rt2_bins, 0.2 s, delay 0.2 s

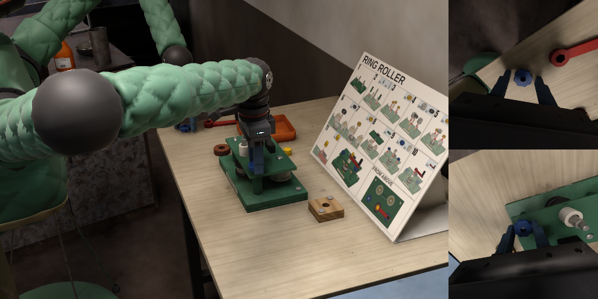R 604 -389 99, 0 0 -100, 10 99 0, 35. L 539 66 17, 0 0 -100, 68 -73 0, 50. Camera 254 -1399 700, 23 86 -46, 95 -30 -8

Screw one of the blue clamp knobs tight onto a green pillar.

0 128 128 128 127 129 42 254 128 128 128 128 128 128 138
